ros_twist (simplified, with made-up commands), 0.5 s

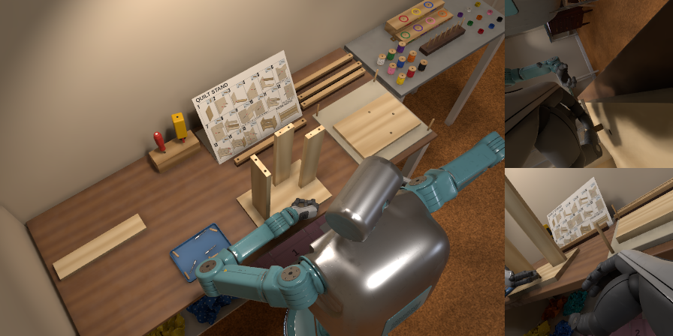R 220 -321 838, 7 96 -26, 100 -7 0, 38, tips 15 20 124, 21 73 125, 4 73 126. L 379 -62 854, 68 -56 -48, 66 75 4, 0, tips 17 -37 106, 19 -54 108, 7 -45 63. Base. Camera -157 521 2397, 43 -28 -86, -57 -82 -2

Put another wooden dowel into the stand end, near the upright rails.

right_twist: {linear: {x: 0.000, y: 0.000, z: 0.000}, angular: {x: 0.00, y: 0.00, z: 0.00}}
right_gripper: {position: 0.038}
right_thumb: {thumb_x: 0.000, thumb_y: 0.000, thumb_z: 0.000}
right_index: {index_x: 0.000, index_y: 0.000, index_z: 0.000}
right_middle: {middle_x: 0.000, middle_y: 0.000, middle_z: 0.000}
left_twist: {linear: {x: 0.002, y: -0.001, z: -0.005}, angular: {x: 0.01, y: 0.01, z: 0.00}}
left_gripper: {position: 0.003}
left_thumb: {thumb_x: -0.004, thumb_y: 0.026, thumb_z: 0.009}
left_index: {index_x: -0.005, index_y: -0.026, index_z: 0.012}
left_middle: {middle_x: 0.000, middle_y: 0.000, middle_z: 0.000}
cmd_vel: {linear: {x: 0.000, y: 0.000}, angular: {z: 0.000}}
